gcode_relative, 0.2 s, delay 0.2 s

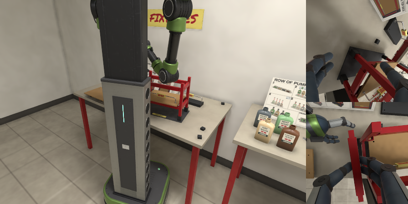R 369 102 1051, 20 -10 -98, -19 -98 6, 9, tips 0 -15 145, 12 11 146, -12 12 146. L 486 129 887, -9 -58 -81, 17 -81 57, 100, tips 0 59 145, 12 -58 146, -12 -58 146. Base. Camera -970 -418 1477, 86 27 -44, 30 -95 1

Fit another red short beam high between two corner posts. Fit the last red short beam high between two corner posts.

T1 G91 G1 X0.0 Y-0.9 Z-0.8 A0.0 B0.0 C0.0 S0.0
T2 G91 G1 X0.1 Y0.4 Z-0.4 A0.1 B-0.1 C0.1 S100.0
